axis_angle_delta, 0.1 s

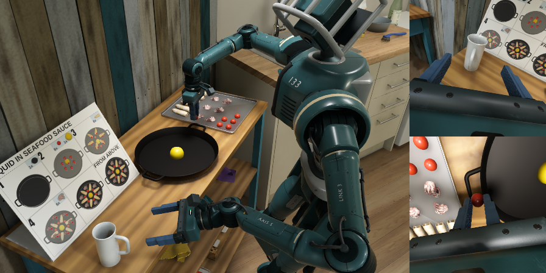R 428 -294 91, -1 -1 -100, 36 93 -1, 22. L 496 339 135, 97 2 -25, 2 -100 1, 94. Base. Camera 334 1002 871, 3 -83 -56, -100 -4 -1

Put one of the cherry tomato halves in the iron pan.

right position: 4.2 4.5 0.0; rotation: 0.25 -0.22 0.94 2.1; gripper: 1.5
left position: 0.0 0.0 0.0
base: 0.0 0.0 0.0
